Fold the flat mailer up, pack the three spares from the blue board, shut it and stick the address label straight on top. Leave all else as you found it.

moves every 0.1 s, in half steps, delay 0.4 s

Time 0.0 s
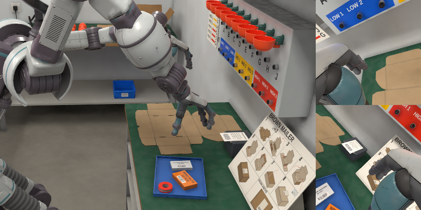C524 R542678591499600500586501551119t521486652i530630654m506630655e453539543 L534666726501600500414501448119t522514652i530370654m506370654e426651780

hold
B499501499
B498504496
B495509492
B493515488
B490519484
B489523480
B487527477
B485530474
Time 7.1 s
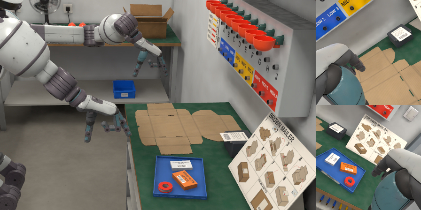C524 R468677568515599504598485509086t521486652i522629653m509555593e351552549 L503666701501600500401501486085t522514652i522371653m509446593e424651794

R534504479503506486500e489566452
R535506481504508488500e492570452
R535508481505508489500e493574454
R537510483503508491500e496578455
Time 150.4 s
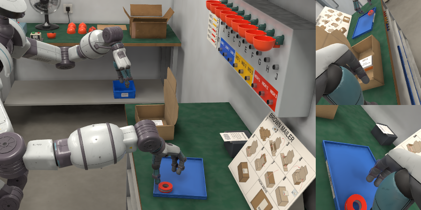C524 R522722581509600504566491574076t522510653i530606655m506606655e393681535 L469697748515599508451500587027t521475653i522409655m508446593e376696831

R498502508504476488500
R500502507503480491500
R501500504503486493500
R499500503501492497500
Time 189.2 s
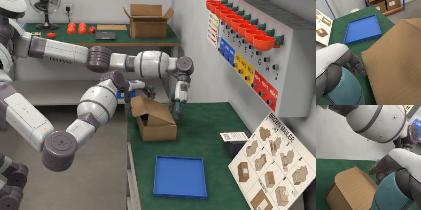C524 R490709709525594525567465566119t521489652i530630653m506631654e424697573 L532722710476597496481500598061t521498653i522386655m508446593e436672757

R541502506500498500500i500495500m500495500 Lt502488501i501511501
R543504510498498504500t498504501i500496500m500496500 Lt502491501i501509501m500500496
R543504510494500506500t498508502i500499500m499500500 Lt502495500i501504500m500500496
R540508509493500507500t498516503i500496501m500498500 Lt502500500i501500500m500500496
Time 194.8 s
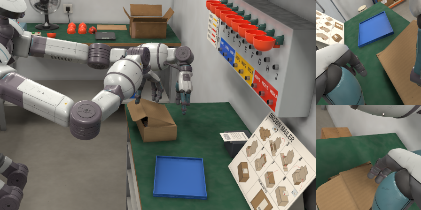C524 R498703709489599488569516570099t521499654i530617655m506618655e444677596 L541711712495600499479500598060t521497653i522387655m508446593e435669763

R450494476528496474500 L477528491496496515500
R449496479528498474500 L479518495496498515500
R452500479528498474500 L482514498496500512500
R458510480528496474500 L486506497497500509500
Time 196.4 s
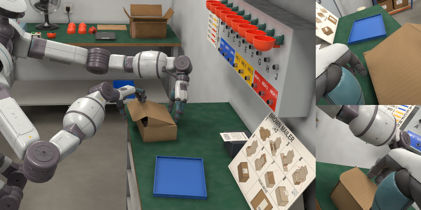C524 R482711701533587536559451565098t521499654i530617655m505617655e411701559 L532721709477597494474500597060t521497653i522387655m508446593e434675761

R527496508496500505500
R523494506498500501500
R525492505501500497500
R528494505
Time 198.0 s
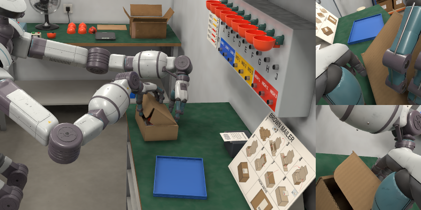C524 R503711707518596521565472571104t522496652i530622654m505617655e429691575 L532721709477597494475500597061t519497654i522387655m508446593e434675761

R501508502495500503500t498506501i501489501 Lt505500499
R504512502490500509500t498507501i500489501
R506518506483500514500i500489501 Lt504500499
R507520507480500516500t499509501i500488502
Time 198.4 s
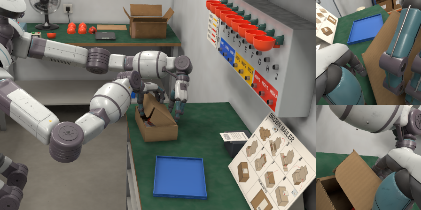C524 R503711707518596521565473571102t521497653i530622654m505617655e430690576 L532721709477597494475500597061t521498654i521387655m508446593e434675761

R504522507480498516500t499509502i501487503
R502522503481498515500i501488502
R503516501485500513500i500492501 Lt504500501
R502516499488500511500i500495501
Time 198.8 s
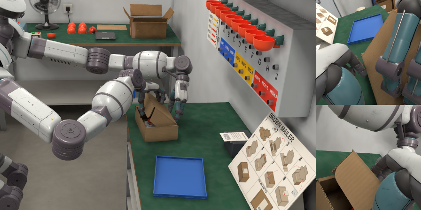C524 R504711708513598515567480572100t521498653i529619653m505617655e433688579 L532721709477597494475500597061t521497652i522387655m508446593e434675761

R500518500488498511500i500495501
Rt498505500i500495501
R503520501490500507500t497505500i500495501
hold
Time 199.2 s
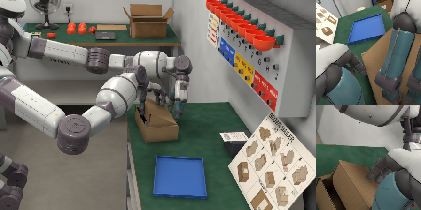C524 R504712708507599509567489573096t522500654i530614655m505617655e436685583 L532721709477597494475500597060t521497653i521387655m508446593e434675761

Rt496505500i500496501
hold
R502520499i501497501
R499520498488498508500i501497500
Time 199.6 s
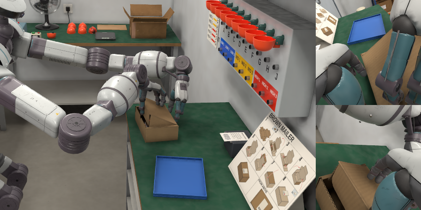C524 R504713709506600507567491573097t522499654i530615655m505617655e437685584 L532721709477597494475500597060t521497653i521387655m508446593e434675761

R496522498488498511500i501498500
R494522499485498513500t495504499
R493524500485498513500
R493522500485498513500
R490522499485498513500
R488522501485498513500t495507501m501498500
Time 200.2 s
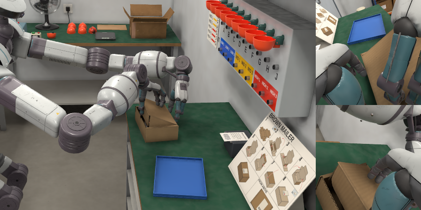C524 R503713708504600505568494573098t522499653i529617654m505617655e437684585 L532721709477597494475500597060t521497653i521387655m508446593e434675761

R486524500483496514500i502492501
R486522500484496516500m502495500 L502500499
R487520499484496516500i502493501 L507498500501500494500
R492514498486498514500t503497500i500501500m501496501 L517494503502500489500
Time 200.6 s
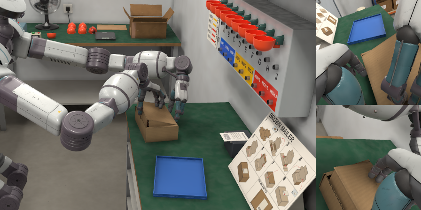C524 R502714708499600500568501573103t522497652i529620654m505620654e439683587 L532721709477597494475500597060t521497653i521387655m508446593e434675761

R494516499489498512500t504495500i499504500 L523484506504500485500t499500500
Rm501494502 L529476507505500482500t497500500
R496506498i499504500 L529462504504500481500
R496486498i499504499e510480508 L525452505503500483500t498500500
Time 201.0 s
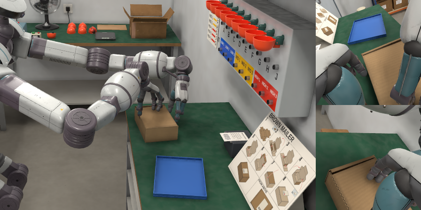C524 R500716708494600493567509573092t517504653i531613655m506619653e440682589 L533721709478597494475500597061t524498653i522387655m508446593e434675761

R496452498494500506500i500501499m501494501 L515462504
R499420498m500499500 L504484502502500496500
R498436501m499503499 L500498500
R500474500
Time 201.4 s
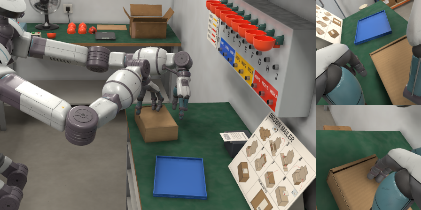C524 R499715707491599490567513573098t521499653i530616655m506619654e441680591 L539715710490599497475500597061t523498653i522387655m508446593e434673763

hold
R502502499m500501500
hold
Rt500499500i499501501m500497500
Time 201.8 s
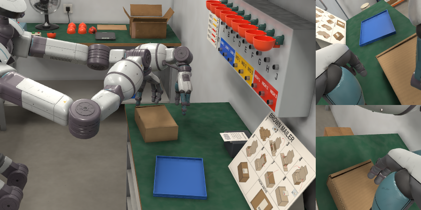C524 R498703707489599488566516573097t521499653i530617654m506615655e444673593 L541710711495600499475500597061t522498653i522387655m508446593e435671764

Rt500496500i497505501m500478493
Rt500491500i494508500m501449472
Rt500490499i493506499m502448452
Rt500492499i495506498m502465449
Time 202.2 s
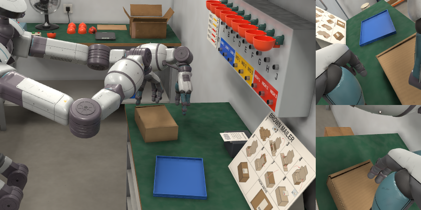C524 R499703707488599488566517573098t521499653i530617654m506617654e444673593 L541711711495600499475500597061t522498653i522387655m508446593e435671764

hold
Rm501496487
Rm501499496
Rt500504501i500499500 L499500503t500499500i500501500
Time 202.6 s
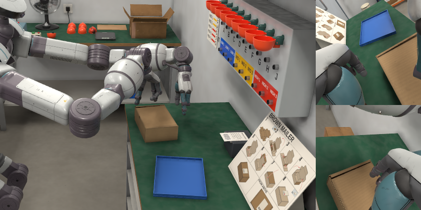C524 R499703707488599488566517573085t521489653i523626654m507562616e444673593 L541711711495600499475500597061t522498653i522387655m508446593e435671764

R512502492495490496500t500508501i499496501m500500499 L493494529t500496500i500504500
R527502482488478489500t500511501i499493501 L483486564t500492500i500508500e484504559
R535500477483470485500t500511500i500491501 L478482589t499490500i499510500e478504575
R535500477483468485500t500510500i500489501 L476482593t499489500i499511500e476504572
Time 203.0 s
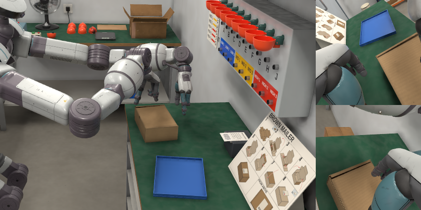C524 R499703707488599488566517573085t521487652i522629653m509555594e444673593 L541711711495600499475500597061t522498653i522387655m508446593e435671764

R535502474483470485500t500510500i500490500 L474480583499498503500t499489500i500511500
R536504471483470485500t500511500i500490500 L468480570502494503500t500490500i501511500
R536502471483470485500t500511500i500490500 L455478547509490506500t500491500i501511500
R534502472483468485500t500511500i500489500 L440478526513484508500t500491500i501511500
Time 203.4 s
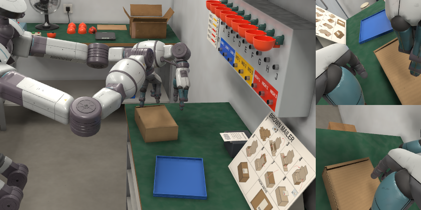C524 R504703703499597478555519581067t521500653i521619654m509555593e445670593 L537708724495600499475499597047t522489653i521396655m508446593e430672778

R534502472483468485500t500510500i500489500e499478488 L431474505517480510500t500491500i501511500
R536502471484470484500t500509500i500489500e499480488 L427478492518478512500t500490500i501507500
R534502472484470484500t500509500i501489500 L437478485517480510500t500490500i500505500
R533508470483470485500t500509500i501489500 L448484487514484510500t500500499i500502500
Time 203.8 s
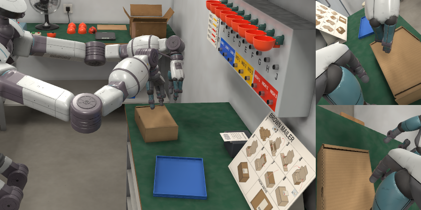C524 R512704697513594469540524588050t521511653i521608655m509555593e446668593 L531704737493600501471497596030t521478653i522408655m508446593e426673788

R536506471483470485500t500500499i500497500 L463488491510488508500t501496498i501509498m500500498
R536506471483470485500t500498500i500499500 L472492495507490507500t500499500i500502500m500500501
R534504472483470485500t501500500i500498500 L482494495m500500501
R533504470483470485500t500503500 L493496497501498502500t500498501
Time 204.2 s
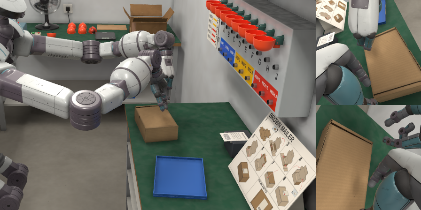C524 R521704691534586463520532593029t521524653i522592655m509555593e445664590 L515699736485598513456481588012t521465653i523419655m508446593e419675800

R535506469484468484500t500505500 Lt500497499i500504499m500500499
R535508469484468484500t500505499i501495499m500500499 Lt500499500i500501500m500499500
R535508467483470485500t500499500i500499500m500499500 Lt500499500i500499500m500499500
R535508467483470485500t500499500m500500501 Lm500500501
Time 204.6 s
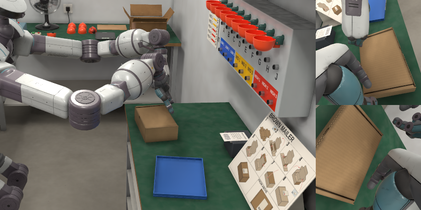C524 R528705685549578461506541591027t521525653i522589655m509555593e445663589 L509697735481597517452476585010t521464653i523422655m508446593e418674801

R535508469483470485500t500504500i500496500m500500499e492490481 Li500499500
R532510469483470485500t500499500i500501500m500501500
R534510468483470485500t500501500
R535514467483468485500m500500501
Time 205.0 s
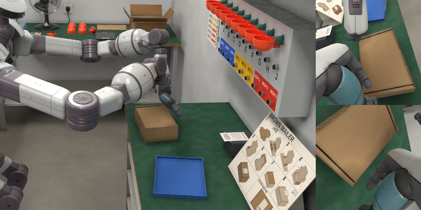C524 R536706679566567466491552585020t522530653i523585654m509554592e444662585 L509697735481597517452476584008t522463653i523423655m508445593e418674801

R536512468484468484500
R536514468483470485500
R535518469482470483500
R534518472482470483500
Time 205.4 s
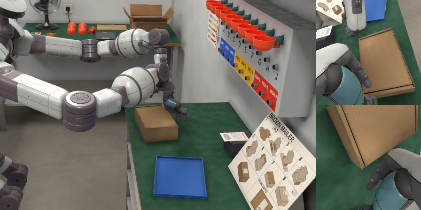C524 R545708672581554476478565573021t521529653i523586655m509555593e441661580 L509697735481597517452476584008t522462653i523422655m508446593e418674801

R536522471484470484500
R537522473484470484500
R536524471483470485500
R537522473482468483500
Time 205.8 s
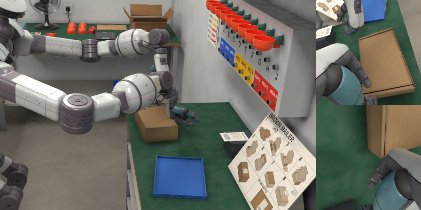C524 R553710666590542489471576558021t522530653i523587655m509554593e439662577 L509697735481597517452476584008t522462653i524422655m508446593e418674801

R537522473483468482500e496498491
R537524473484470484500e496504493
R534520475486474486500e498506497
R530520480487476487500
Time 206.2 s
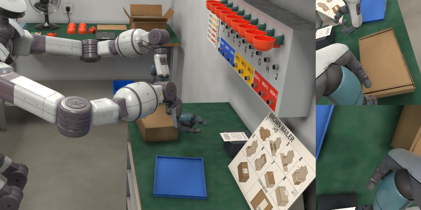C524 R560714661594533503469585543021t522530653i523587655m509554593e438664575 L509697735481597517452476584008t522462653i524422655m508446593e418674801

R523514484489480491500
R517510486491486494500 L500500500
R510506491494492494500
R503504498
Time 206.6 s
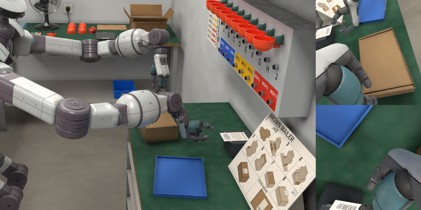C524 R569719656595522523472593525021t522530653i523587655m509554593e437665574 L509697735481597517452476584008t522462653i524422655m508446593e418674801

hold
hold
R522504497
R543508493t500504500i500496500
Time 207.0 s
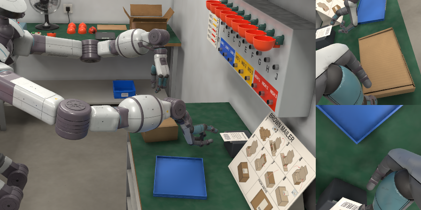C524 R572721654593519530475595517021t522530653i523587655m509554593e437665574 L509697735481597517452476584008t522462653i523422655m508446593e418674801

R547508495t500502500i500498500m500500499
R538506499t501508499i501492499m500500497
R526500502t500501500i500499500m499500500
R518498502t500502500i500497500m500500501
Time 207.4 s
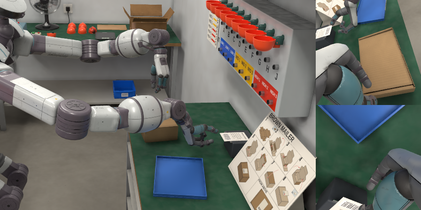C524 R575721654593519530475595517020t522530653i523586655m509554593e439666577 L509697735481597517452476584008t522462653i524422655m508446593e418674801

R510498501t500507499i501492499m500500498
R504500499t499498500i499500500m500500501
Rt499498501i499503501m500500501
hold
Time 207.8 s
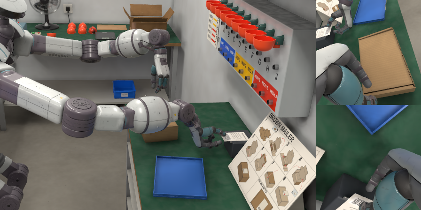C524 R583722654593519530475595517013t522535653i523582654m508554592e442667583 L509697735481597517452476584008t522462653i524422655m508446593e418674801

Rt500500501i500499500
Rt500504500i501494500
Rt500506500i501494500
Rt500506500i501495500
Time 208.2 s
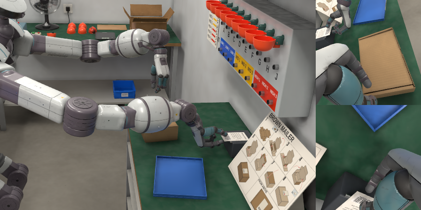C524 R584722653593519530475595517012t522535653i523580655m508554592e442667584 L509697735481597517452476584008t522462653i524422655m508446593e418674801

Rt500505500i501494500
Rt500505500i501494500
Rt500505500i500494500
Rt500505500i500494500
